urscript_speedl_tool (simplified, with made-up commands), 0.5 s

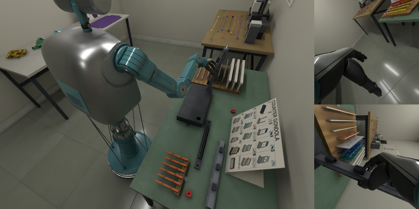R 393 630 884, 73 64 -25, 39 -9 92, 34, tips 16 22 124, 25 70 126, 6 70 125. L -357 640 1054, 0 100 0, -56 0 -83, 96, tips 15 12 123, 23 -106 124, 6 -106 125. Base. Camera 1600, -4 74 67, 100 5 0

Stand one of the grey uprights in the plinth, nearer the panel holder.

right: speedl(in_tool([0.018, 0.023, -0.016, 0.07, -0.11, -0.10]), a=5)
right: rq_move(205)
right: set_thumb([-0.003, 0.001, 0.000])
right: set_index([0.000, 0.000, 0.000])
right: set_middle([0.000, 0.003, 0.002])
left: speedl(in_tool([0.000, 0.000, 0.000, 0.00, 0.00, 0.00]), a=5)
left: rq_move(0)
left: set_thumb([0.000, 0.000, 0.000])
left: set_index([0.000, 0.000, 0.000])
left: set_middle([0.000, 0.000, 0.000])
set_base([0.000, 0.000, 0.000])
